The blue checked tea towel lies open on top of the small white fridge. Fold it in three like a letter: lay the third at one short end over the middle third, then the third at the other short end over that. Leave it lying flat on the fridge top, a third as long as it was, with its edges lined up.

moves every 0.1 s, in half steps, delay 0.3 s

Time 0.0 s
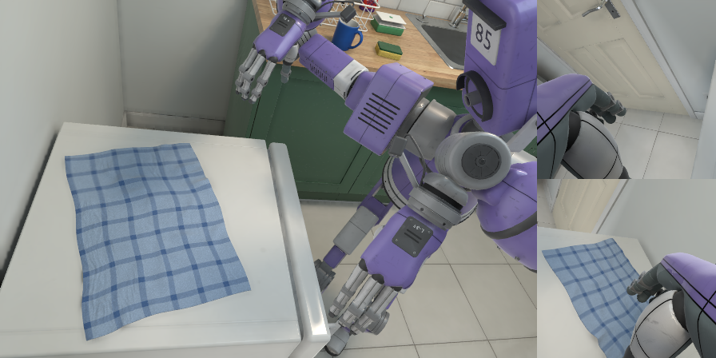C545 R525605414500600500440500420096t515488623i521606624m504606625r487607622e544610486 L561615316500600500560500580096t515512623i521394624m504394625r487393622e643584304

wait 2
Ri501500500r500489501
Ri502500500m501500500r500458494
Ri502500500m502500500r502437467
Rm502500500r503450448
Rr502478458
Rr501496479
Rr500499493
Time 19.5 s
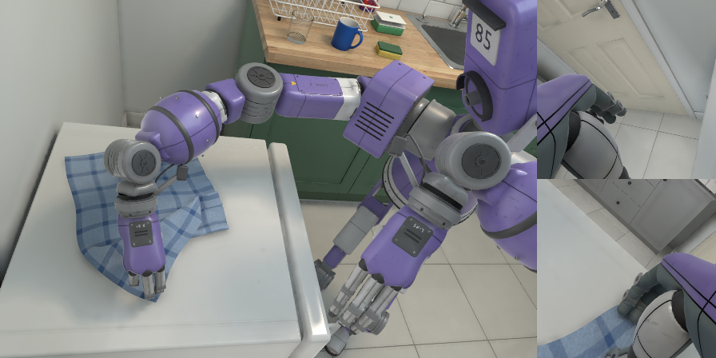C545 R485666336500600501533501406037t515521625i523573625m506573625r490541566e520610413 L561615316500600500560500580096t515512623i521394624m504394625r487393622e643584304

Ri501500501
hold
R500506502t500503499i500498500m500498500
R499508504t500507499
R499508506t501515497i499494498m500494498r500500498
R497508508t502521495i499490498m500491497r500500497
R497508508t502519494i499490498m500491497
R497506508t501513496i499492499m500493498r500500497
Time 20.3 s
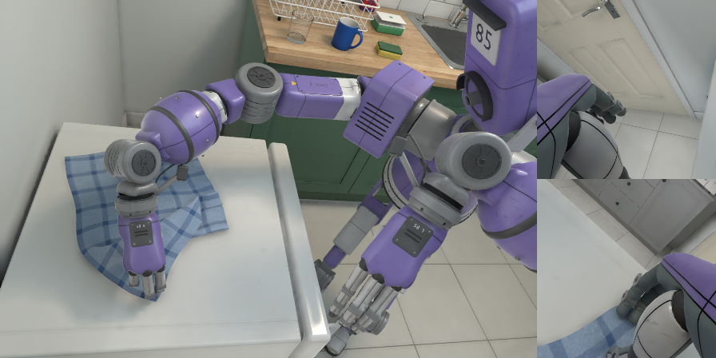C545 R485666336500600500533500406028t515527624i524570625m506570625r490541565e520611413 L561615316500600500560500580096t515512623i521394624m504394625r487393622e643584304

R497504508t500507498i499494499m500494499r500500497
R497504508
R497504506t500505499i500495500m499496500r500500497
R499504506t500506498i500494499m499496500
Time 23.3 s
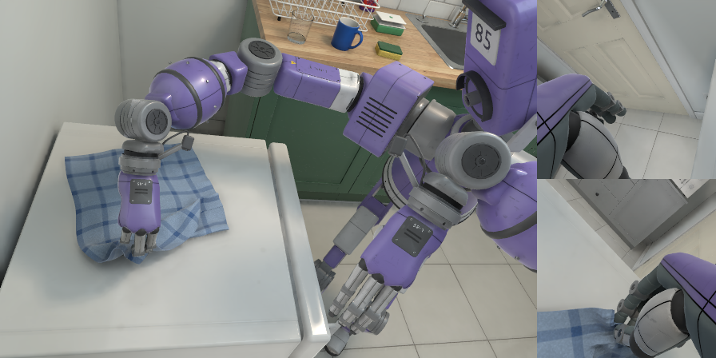C545 R477655346486599491527495404000t517546622i524558625m507555624r490543556e518606430 L561615316500600500560500580096t515512623i521394624m504394625r487393622e643584304

R458512529494504509500
R456522528492504509500
R456524527492506511500
R459520525492506511500
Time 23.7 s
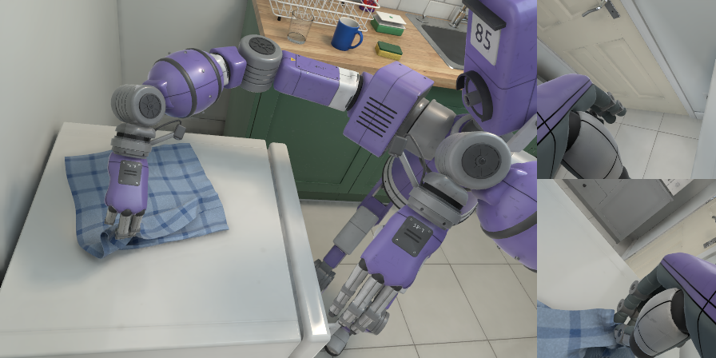C545 R467654353478597486524492403000t517546622i524558625m507555624r490543556e519607435 L561615316500600500560500580096t515512623i521394624m504394625r487393622e643584304

R466516520494504511500
R472522517494504511500
R479528512494504509500
R486524508
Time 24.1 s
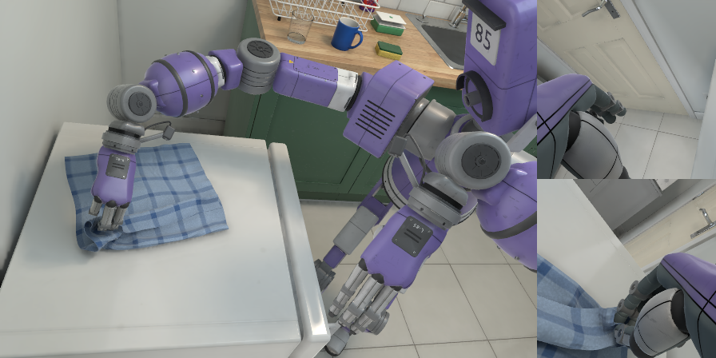C545 R458658358471594482521488403000t517546622i524558625m507555624r490543556e519610438 L561615316500600500560500580096t515512623i521394624m504394625r487393622e643584304

R491516506498502502500t500513494m499492496
R493508505t499507497i498492497m499495498r500499503
R490504508t498495501i499499499m500501500r500499505
R488500510t498489503i500502500m500505501r500499505
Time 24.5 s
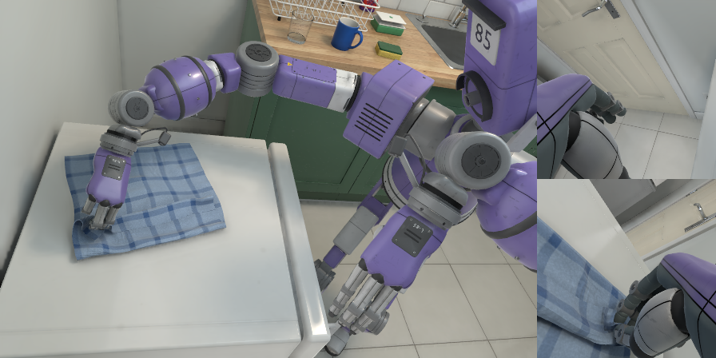C545 R455662360467592480520486403000t517546622i524558625m507555624r490543556e519612439 L561615316500600500560500580096t515512623i521394624m504394625r487393622e643584304

R485500514t498486503i500503500m500506501r500499506
R483496517t499489502i500505501m500506501r500499505
R480492519r500499504
R482482519i500503500m500502500
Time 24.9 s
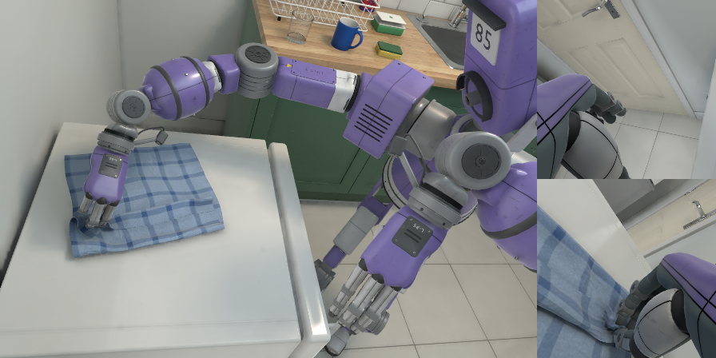C545 R453663362466592480519486403005t516539623i524558625m506558625r490541561e519613439 L561615316500600500560500580096t515512623i521394624m504394625r487393622e643584304

R485472514t500498500i500503500m500503500
R490456508
R495454503
R500470500
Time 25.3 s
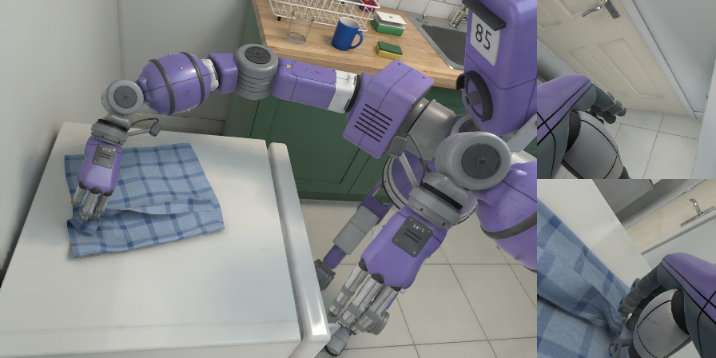C545 R449661366466592480519486403017t515531625i524563625m506563625r490540566e519613437 L561615316500600500560500580096t515512623i521394624m504394625r487393622e643584304

hold
hold
hold
hold
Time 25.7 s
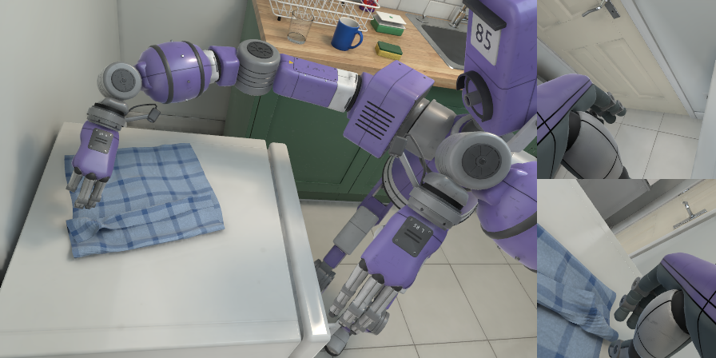C545 R448653366466592480519486403021t515529625i523565626m506565625r490540566e519610437 L561615316500600500560500580096t515512623i521394624m504394625r487393622e643584304

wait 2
R511498494502494498500t500504500i500496500m500497500
R525496484505488495500t500504499i500498499m500498499
R544498472507482493500t501511497i499494498m500495498r500500498
R558508464510476492500t500501500i500499500m500499500r499500500
R562518463510474490500t500507498i500496499m500497499r500500499
R560526462510474490500t501512496i499493498m500494498r500500497
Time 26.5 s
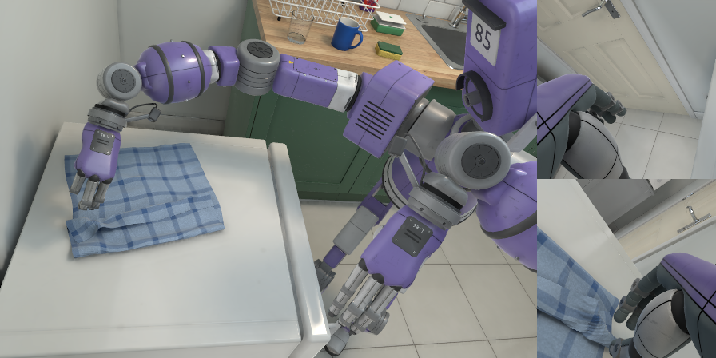C545 R452653364470593480525487404014t515533624i523562625m506563625r490540566e519609435 L561615316500600500560500580096t515512623i521394624m504394625r487393622e643584304

R546534470510476490500t500497501i500501501m500500501r500500501
R532538480510480492500t500498501i500501501m500501501r500500501
R516536489507486495500t499490503i501504502m500503502r500500502
R509530494503490496500r500500501
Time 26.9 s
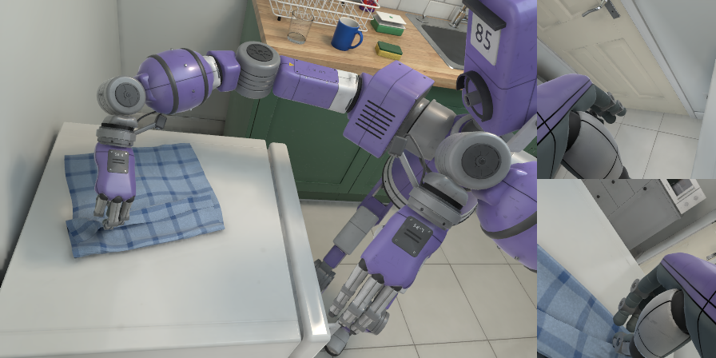C545 R465657356479596482541492409000t516543621i523556623m506558623r490540564e518609429 L561615316500600500560500580096t515512623i521394624m504394625r487393622e643584304

R504516499501494496500
R500506500
hold
hold
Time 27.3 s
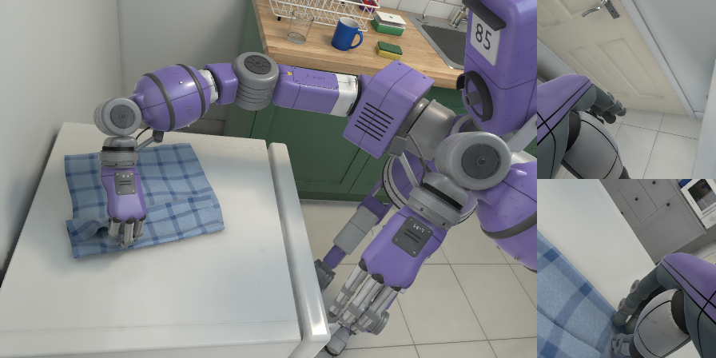C545 R468664354485598484550494413011t515534624i524560626m506561625r490540566e518612424 L561615316500600500560500580096t515512623i521394624m504394625r487393622e643584304

hold
R500502500502500502500
R498504502
R498504502
Rt500498500i500503500m500502500
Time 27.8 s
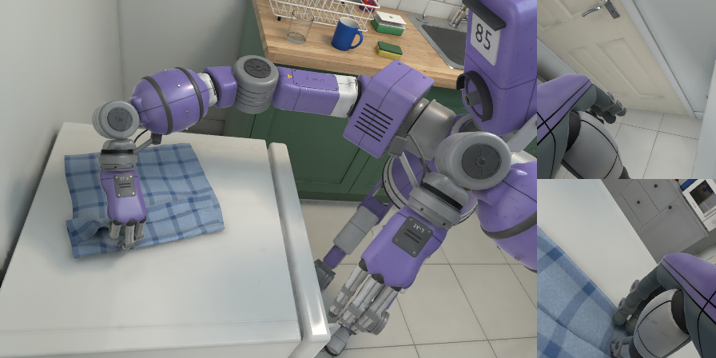C545 R468665354485598485550494414012t515533624i524560626m506561625r490540566e518612424 L561615316500600500560500580096t515512623i521394624m504394625r487393622e643584304

R500502502t500497500m500503500
R497504506t500498500m500502500
R497504508t500496500i500504500m500504500
R497504508t500498500i500503500m500502500
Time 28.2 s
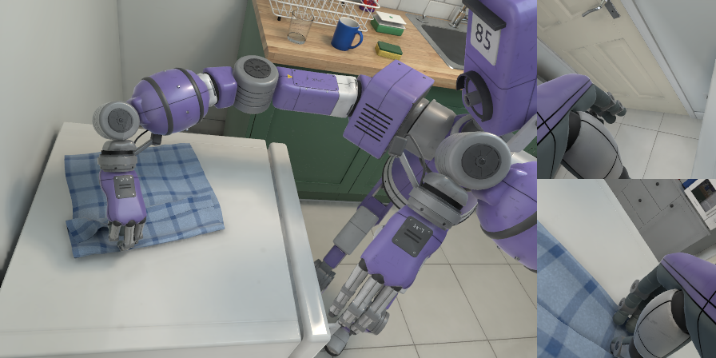C545 R468665354485598485550495414014t515532624i524561626m506562625r490540566e518612423 L561615316500600500560500580096t515512623i521394624m504394625r487393622e643584304

R497504508t500494500i500507499m500506500
R495502507500500500500t500496500i500504499m500502500
R495502505t501491500i500508499m500506500
R497502506i500504500m500502500
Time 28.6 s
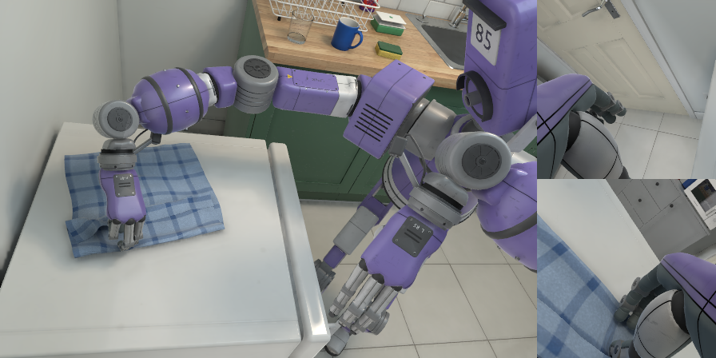C545 R467666355485598485550495414021t515529624i523565626m506565625r490540566e518612424 L561615316500600500560500580096t515512623i521394624m504394625r487393622e643584304

R497502506t501488501i500505501m500506500
R495502507i500502501
R495504507t501488500i500504500m500507500
R497504508t502492500i500502500m500503500
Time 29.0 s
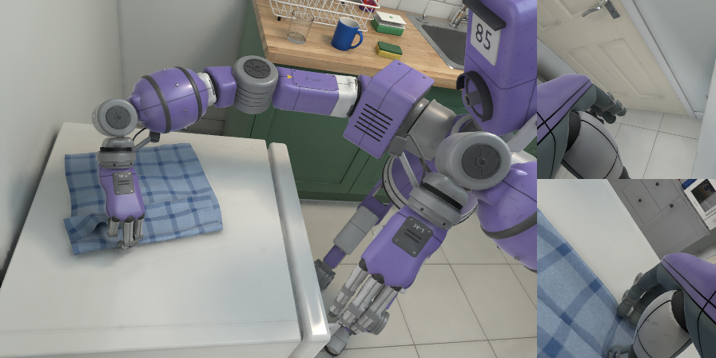C545 R467666357485598485550495414033t514524624i523572625m506570625r490540566e518613424 L561615316500600500560500580096t515512623i521394624m504394625r487393622e643584304

R497502508t502489500i500505500m500506500
R497502508t502493500i500503500m500503500
R495504507t502491500i500506500m500506500
R495504507i500504500m500503500
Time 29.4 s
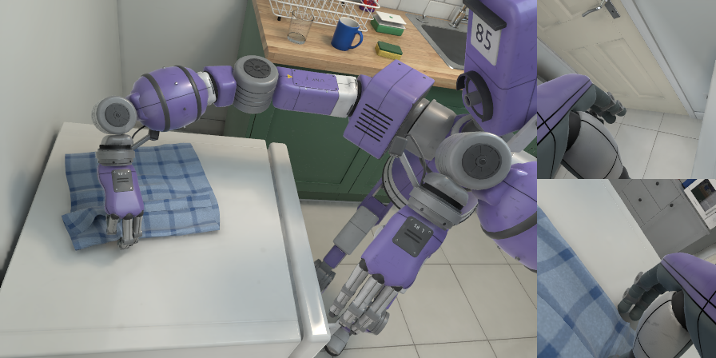C545 R466666358484598485550495414048t514514624i523576625m506577625r490540566e518613424 L561615316500600500560500580096t515512623i521394624m504394625r487393622e643584304

R497502508t502492499i500506500m500506500
R497502508m500504500
R497502508t501493499i500506500m500506500
R495502507t501495500m500505500
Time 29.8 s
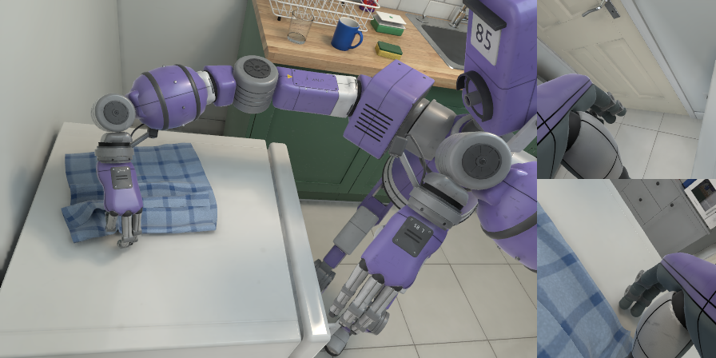C545 R465665360484598485550495414063t515505624i524583625m507582625r490540566e518613424 L561615316500600500560500580096t515512623i521394624m504394625r487393622e643584304

R495502507t500495500i500505500m500506500
R497502506i500504500
R497502506t500495500i500505500m500505500
R497502508t500497501
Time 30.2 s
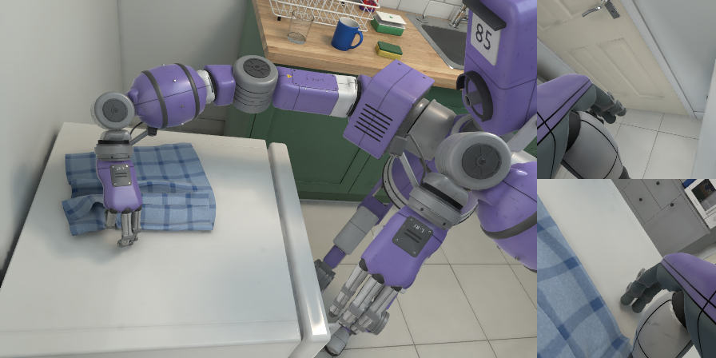C545 R464666361484598485550495414075t516499623i524588625m507589625r490540566e518613424 L561615316500600500560500580096t515512623i521394624m504394625r487393622e643584304

R497502508t501495500i500505500m500505500
R497502508t501498500
R495504507t501495499i500505500m500505500
R495504507t501497500
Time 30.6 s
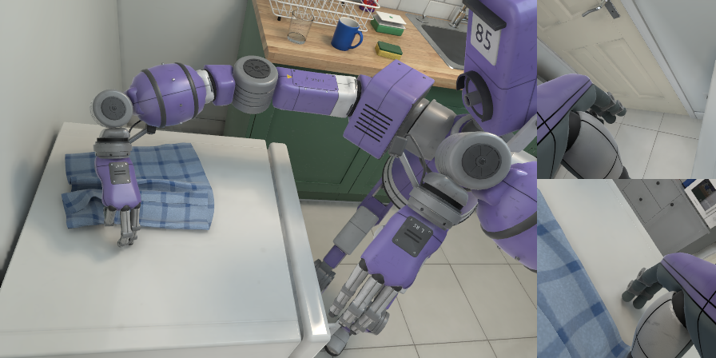C545 R464666362484598485550495414086t515493624i524594625m507595625r490540566e518613424 L561615316500600500560500580096t515512623i521394624m504394625r487393622e643584304

R497502508t501495499i500505500m500505500
R497502506t501498499i500502500m500503500
R497502506t502495498i500505499m500506500
R497502506
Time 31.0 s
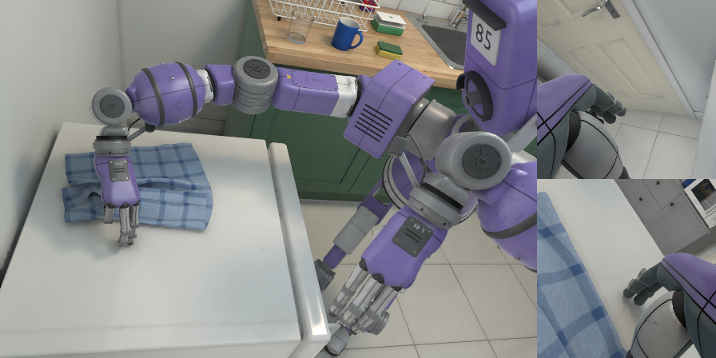C545 R463666364484598485550495414095t515489623i524600625m507600625r490540566e518613424 L561615316500600500560500580096t515512623i521394624m504394625r487393622e643584304

Rt501497499
Rt501501500
Rt500503501
Rt501504501
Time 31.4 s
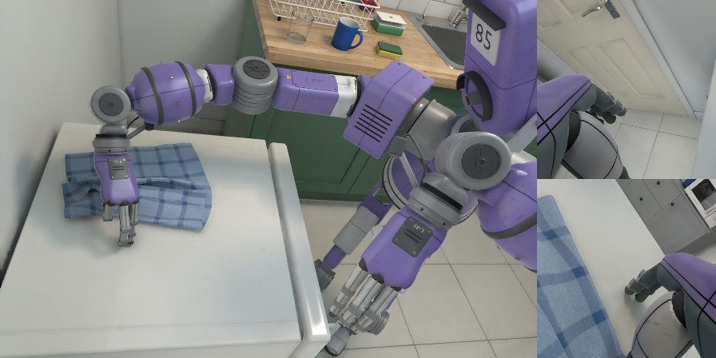C545 R462666365484598485550495414096t516484621i524606624m507606626r490540566e518613424 L561615316500600500560500580096t515512623i521394624m504394625r487393622e643584304

Rt501504501
Rt501505501
Rt501505501
hold
Rt503503500
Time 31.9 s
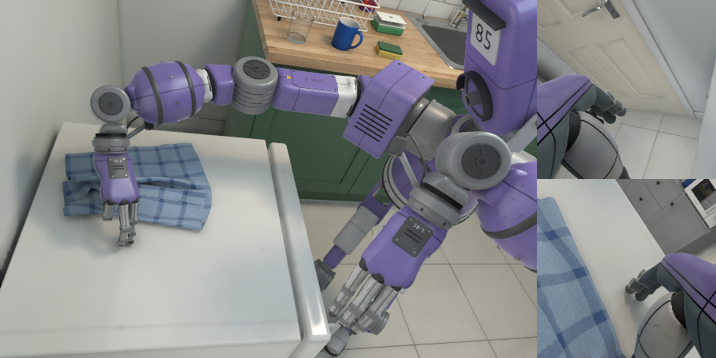C545 R462666365484598485550495414096t516487622i524606624m507607626r490540566e518613424 L561615316500600500560500580096t515512623i521394624m504394625r487393622e643584304

hold
hold
Rt500501501
Rt501501501
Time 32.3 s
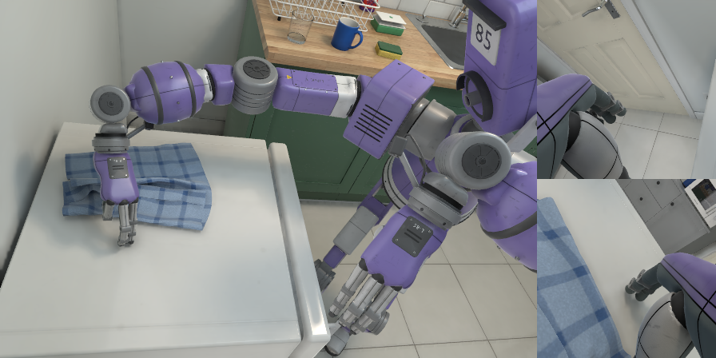C545 R462666365484598485550495414096t517490622i524606624m507607626r490540566e518613424 L561615316500600500560500580096t515512623i521394624m504394625r487393622e643584304

Rt498501500
Rt499501500
Rt498501500
Rt502501500
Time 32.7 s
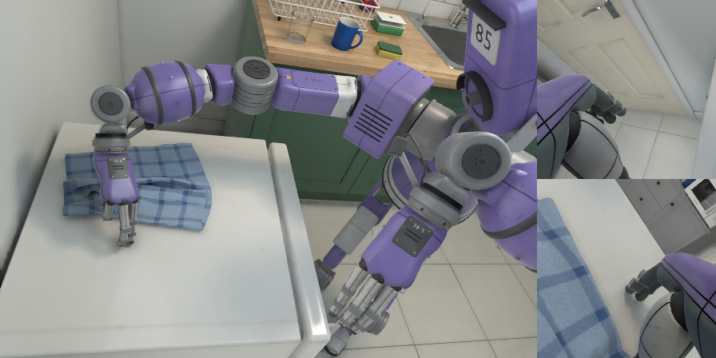C545 R462666365484598485550495414096t516491622i524606624m507607626r490540566e518613424 L561615316500600500560500580096t515512623i521394624m504394625r487393622e643584304

Rt498501500
Rt502500500
Rt498501500
Rt502500501
Rt498501500
Rt503500500
Rt500501500
Rt503500500
Rt499501500
Rt502500500
Rt498500500
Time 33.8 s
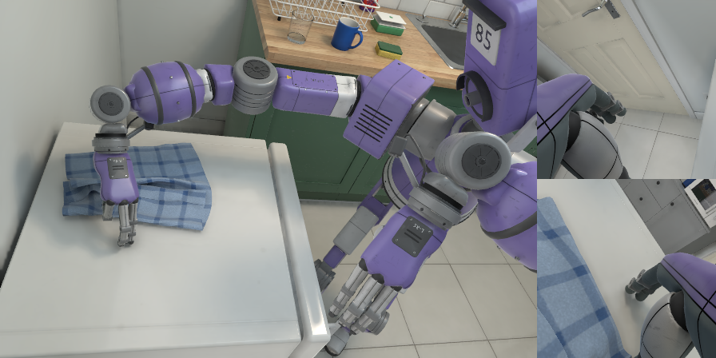C545 R462666365484598485550495414096t515491622i524606624m507607626r490540566e518613424 L561615316500600500560500580096t515512623i521394624m504394625r487393622e643584304

R500500500t502500500
R500488500t498500500
R500472500t503500500
R500454500t496498501
R500444500t500504502i500495501m500497499
R503448496500504498500t500510502i500489501m500491500
R508456489503506494500t501513501i500486501m500488500
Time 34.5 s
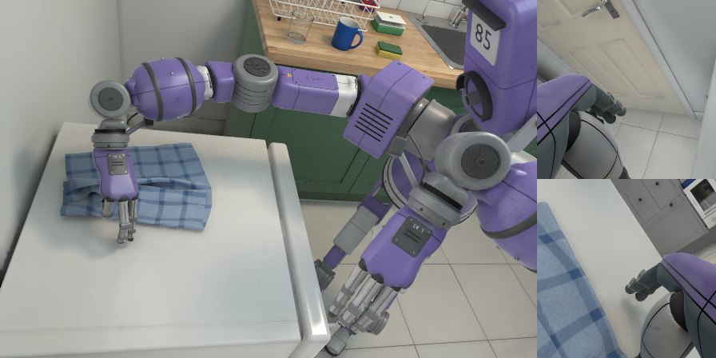C545 R462662365484598485550495414096t516491622i524606624m507607626r490540566e518612424 L561615316500600500560500580096t515512623i521394624m504394625r487393622e643584304

R521456475505510493500t500511500i500488500m500487500
R536450458508514491500t500510500i500489500m500488500
R549454446508516489500t500510500i500489500m500488500
R552462440506518489500t500512500i500488500m500488500
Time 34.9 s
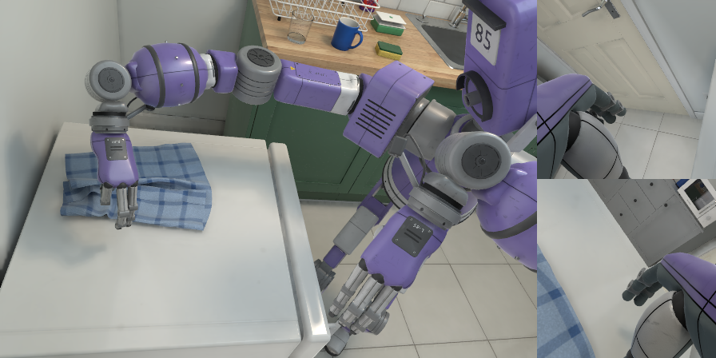C545 R464651363487598488546495412074t515503625i524591626m507594625r490540566e519606425 L561615316500600500560500580096t515512623i521394624m504394625r487393622e643584304

R552472438508518489500t500510500i500489500m500488500
R554476439508516489500t500508500i500495500m500495500
R549482444506514491500t500502500i500496500m500495500
R539486454504512491500t500499500m500499500
